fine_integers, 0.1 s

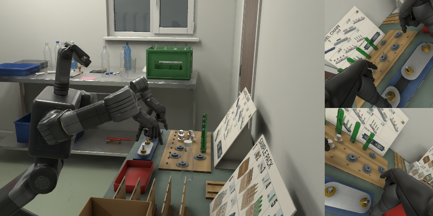R 434 -116 941, 0 0 -100, 90 -43 0, 70, tips 15 -12 123, 15 103 125, 6 44 74, -10 40 66, -21 39 59. L 484 78 940, 0 0 -100, -82 58 0, 72, tips 15 12 123, 15 -105 124, 6 -44 74, -10 -40 66, -21 -39 59. Base. Camera 310 -1473 1475, 13 95 -27, 99 -13 1
43368,-11570,94088,-26537,-16760,18,7008,1535,-1195,12311,1487,10265,12470,580,4362,7423,-1025,4046,6606,-2142,3948,5913,48436,7789,94040,-14477,27879,-14,7163,1485,1219,12299,1528,-10512,12368,638,-4376,7403,-1018,-4045,6612,-2120,-3935,5948,0,0,0

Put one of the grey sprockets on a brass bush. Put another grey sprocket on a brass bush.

43370,-11573,94065,-26542,-16761,16,7190,1547,-1276,12327,1495,10494,12351,577,4351,7380,-1032,4053,6561,-2108,3950,5911,48422,7798,94046,-14476,27879,-23,7120,1547,1199,12251,1516,-10454,12387,639,-4390,7375,-1023,-4048,6631,-2147,-3937,5874,13,-26,4
